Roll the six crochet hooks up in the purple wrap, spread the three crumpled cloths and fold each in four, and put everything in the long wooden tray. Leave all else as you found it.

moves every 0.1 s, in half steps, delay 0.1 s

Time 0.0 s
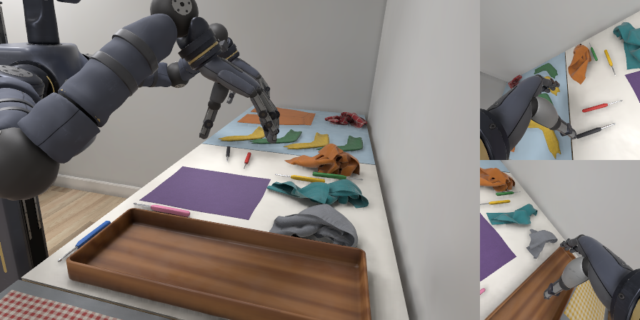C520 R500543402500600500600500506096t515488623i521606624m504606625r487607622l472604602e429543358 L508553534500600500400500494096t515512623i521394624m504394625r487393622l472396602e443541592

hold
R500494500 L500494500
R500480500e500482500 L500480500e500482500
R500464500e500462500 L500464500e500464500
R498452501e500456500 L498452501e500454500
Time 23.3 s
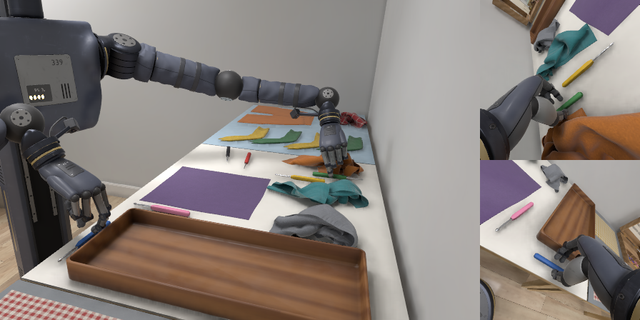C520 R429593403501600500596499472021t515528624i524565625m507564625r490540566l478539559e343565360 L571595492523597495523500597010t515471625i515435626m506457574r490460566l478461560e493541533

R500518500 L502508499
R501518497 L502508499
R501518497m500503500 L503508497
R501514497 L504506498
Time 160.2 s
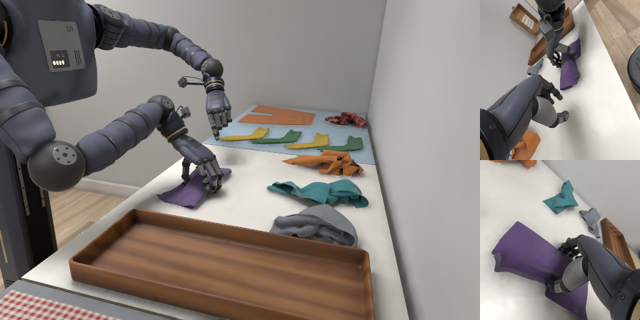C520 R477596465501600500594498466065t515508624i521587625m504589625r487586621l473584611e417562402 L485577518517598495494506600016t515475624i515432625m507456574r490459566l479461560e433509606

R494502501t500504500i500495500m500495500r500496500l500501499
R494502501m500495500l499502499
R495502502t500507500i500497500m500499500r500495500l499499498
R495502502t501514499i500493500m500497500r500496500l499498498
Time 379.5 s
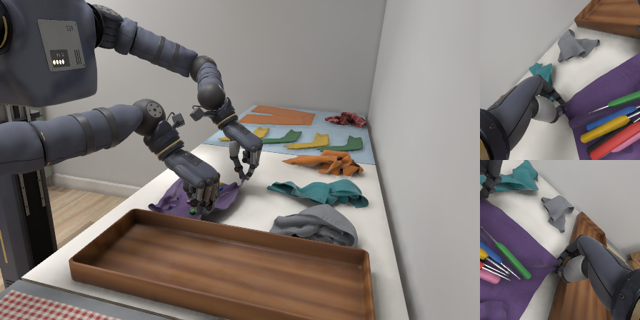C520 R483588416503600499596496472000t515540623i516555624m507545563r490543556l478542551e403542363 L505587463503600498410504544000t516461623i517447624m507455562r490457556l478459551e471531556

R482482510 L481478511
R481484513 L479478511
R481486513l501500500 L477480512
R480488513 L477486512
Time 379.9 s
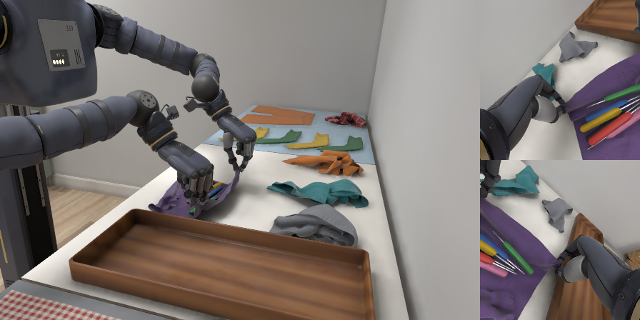C520 R479584418503600499596496472000t515540623i516555624m507545564r490542556l478542552e402542362 L501582466503600498410504544000t516461623i517447624m507455562r490457556l478459551e470529559

R481492511 L477492512
R481496511 L477496512e497492514
R481500511 L477498512
R481502511 L477500512
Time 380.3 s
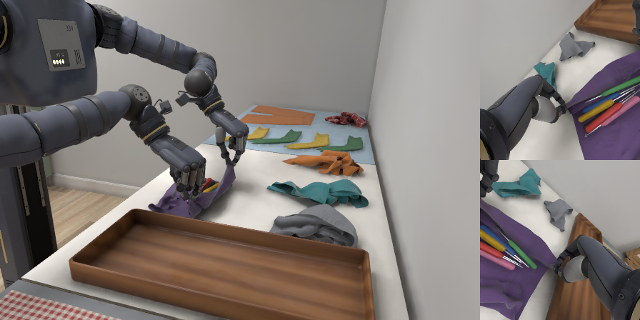C520 R474583421503600499596496472000t515540623i516555624m507545564r490542556l478542551e401542362 L496580468503600498410504544000t516461623i517447624m507455562r490457556l478459551e469528562

R481502511 L477504512
R481504511 L477504512
R481504511 L476504510
R481504511 L478506510
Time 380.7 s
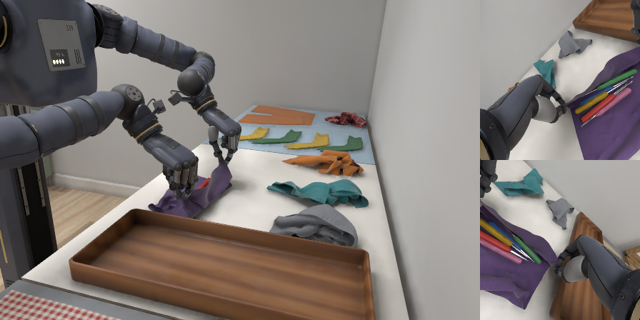C520 R470584423503600499596496472000t515540623i516555624m507545564r490542556l478542551e400544363 L490581471503600498410504544000t516461623i517447624m507455562r490457556l478459551e468529564

R481504511 L478506510
R482504510 L481506511
R484506509 L482508510
R484508507 L482510508
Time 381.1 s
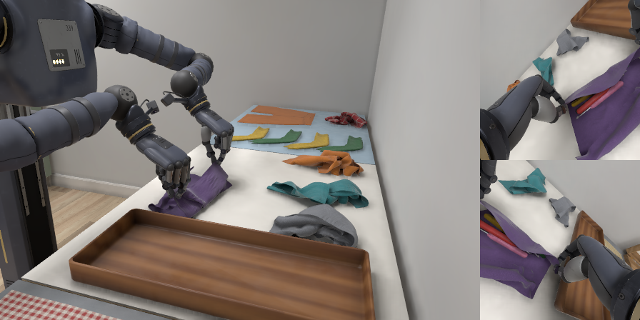C520 R466585425503600499596496472000t515540623i516555624m507545564r490542556l478542551e399545363 L487582473503600498410504544000t516461623i517447624m507455562r490457556l478459551e466531567

R484510507e497502499 L482510508
R485512506 L484512507
R487512506 L484516507
R487514506 L484518509
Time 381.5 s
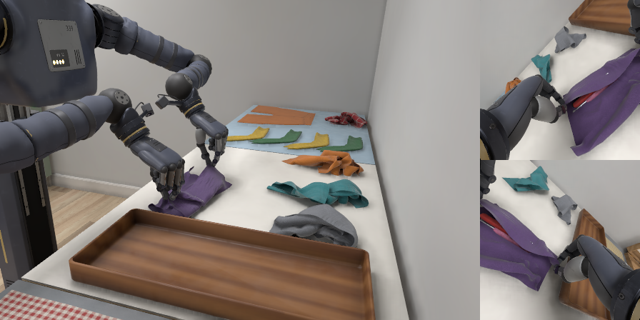C520 R463587427503600499596496472000t515540623i516555624m507545564r490542556l478542551e398546363 L482585475503600498410504544000t516461623i517447624m507455562r490457556l478459551e465533568

R487514506 L484516509
R489510505 L489510505
hold
hold
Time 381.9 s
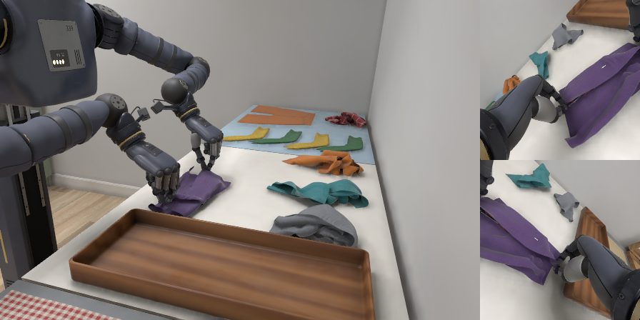C520 R460589428503600499596497472000t515540623i516555624m507545564r490542556l478542551e397547363 L480588476503600498410504544000t516461623i517447624m507455562r490457556l478459551e463534569

L502500499
hold
L500500500
hold
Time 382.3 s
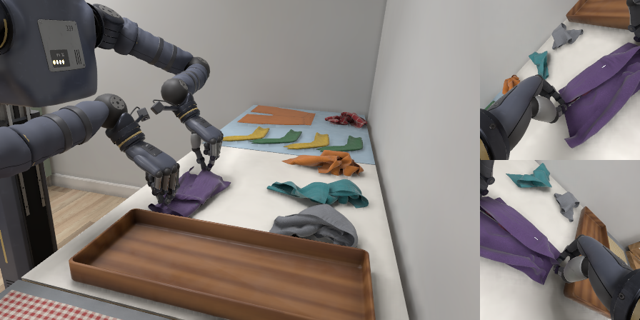C520 R461589428503600499596497472000t515540623i516555624m507545564r490542556l478542551e397547363 L480588476503600498410504544000t516461623i517447624m507455562r490457556l478459551e463534569

R500498500
hold
hold
R499502503 L493504503e501496502
R495504502 L485506506
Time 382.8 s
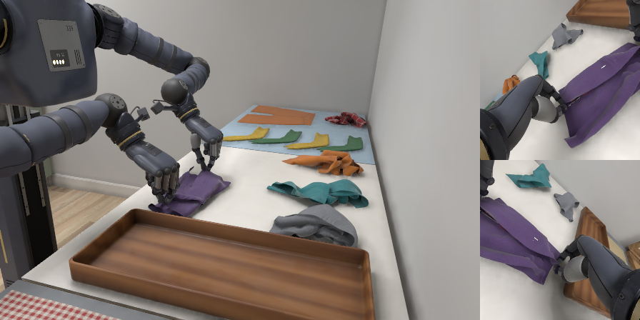C520 R461589428503600499596497472000t515540623i516555624m507545564r490542556l478542551e397547364 L479588476503600498410503544000t516461623i517447624m507455562r490457556l478459551e463534569

R493504503 L482508508
R495504502 L481510506
R496506502 L486510504
R496508502 L491510504
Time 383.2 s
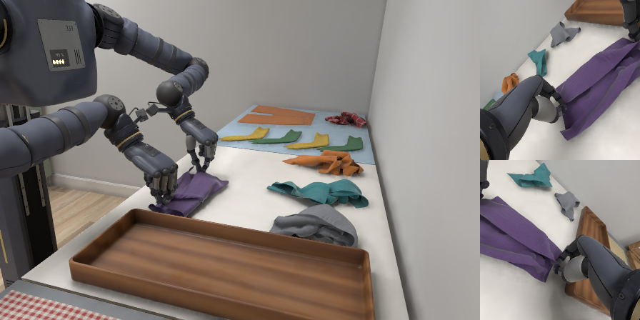C520 R459590428503600499596496472000t515540623i516555624m507545564r490542556l478542551e396548364 L476590478503600498410504544000t516461623i517447624m507455562r490457556l478459551e462535570

R498508501 L493510503
R498508501 L496508502
R500508500 L498508501
R502508499 L500510500
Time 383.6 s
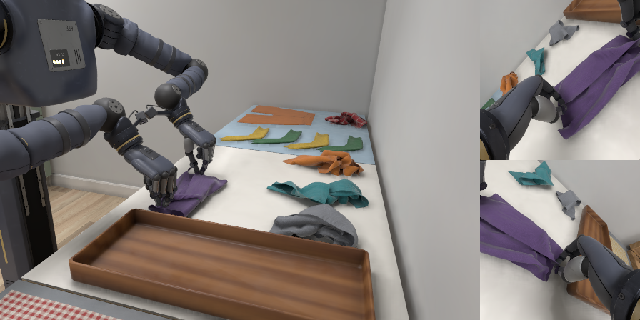C520 R459592429503600499596497472000t515540623i516555624m507545564r490542556l478542551e396549364 L475592478503600498410504544000t516461623i517447624m507455562r490457556l478459551e461536570

R504510498 L502512499
R504512500 L504512498
R506512499 L505510498
R505510498 L505510498
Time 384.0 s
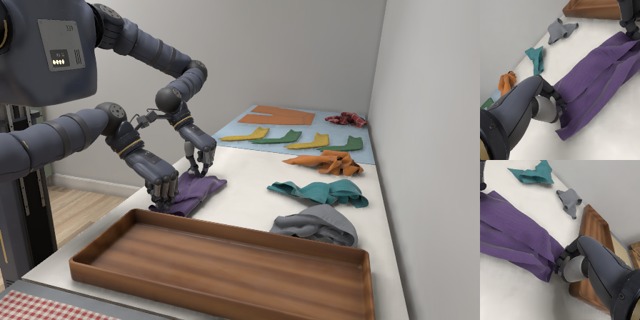C520 R460595428503600499596497472000t515540623i516555624m507545564r490542556l478542551e396549364 L476595478503600498410503544000t516461623i517447624m507455562r490457556l478459551e461537570

R504506498t500501500i500499500m500500502r500499502l500500501 L504506500t500491497i501508497m500500502r500501502l500501501
Rt500496501i499503501m500498504r500498506l501498503 Lt499500500i500499500m500501507r500501504l501502505
Rt500493501i499506501m500500506r500498508l501498504 Lt499506501i499493501m499501510r500503507l501503506
Rt500493501i499506501m500499505r500499507l500499503 Lt499508501i499492501r500502508l501501507
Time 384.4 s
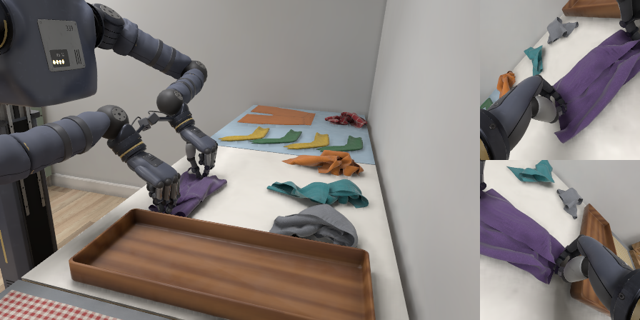C520 R461595428503600499596497472000t515537624i516557625m507543567r490540561l479540554e395550364 L476596478503600498410503544000t515461623i516445624m507457569r490459560l479461555e461537570

Rl500499502 Li499493501m500500505
Rt500496500i499504500m499500502r500500502l500500502 Lt500505501i499495501
Rm499500502 Lm500500502l500500501
Rt500498500i500502500m500500502l500500502 Lr500500501
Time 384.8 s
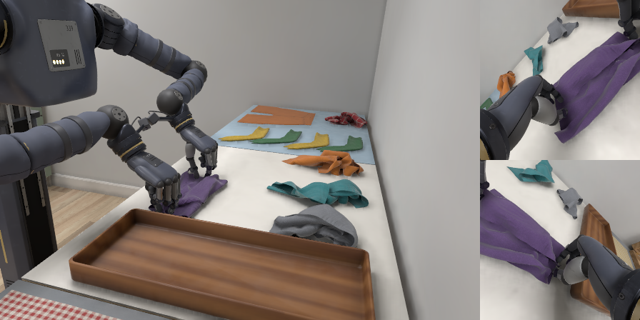C520 R461595428503600499596497472007t515531624i515563625m506544572r490540566l478540557e395550364 L476595478503600498410504544008t515470625i515437626m506456574r490460566l479461559e461537570

Rm500500502 Li500499500
Rm500500502l500500502
Rm500500502
hold
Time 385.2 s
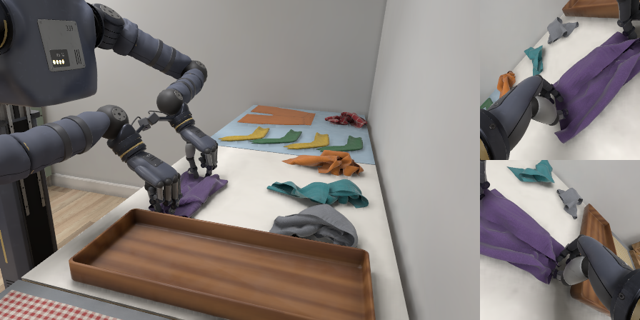C520 R461595428503600499596497472008t515530624i516563625m506544574r490540566l478540559e395550364 L476595478503600498410504544008t515470625i515437626m506456575r490460566l478461559e461537570

hold
R498492496l501499501 L500492500
R498484495t500499500 L500484500
R499482494 L501482502
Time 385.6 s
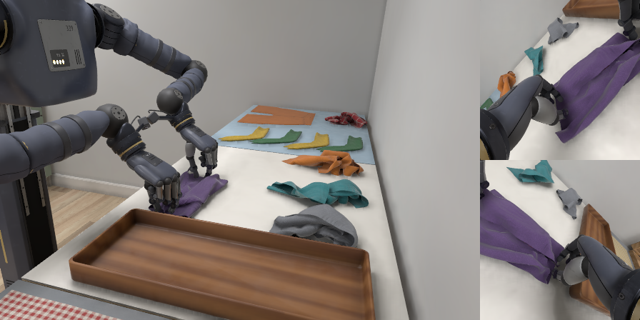C520 R460593427503600499596497472008t515530624i516563625m506544574r490540566l479539560e395549364 L477593478503600498410504544008t515470625i515437626m506456575r490460566l478461559e461536570

R499482494i499501500 L500482504t500501500i500499500
R498482496 L501484506
R499484498t500498500i499503500 L501484508t500503500i499497500
R495486502i500503500e507492497 L497486512
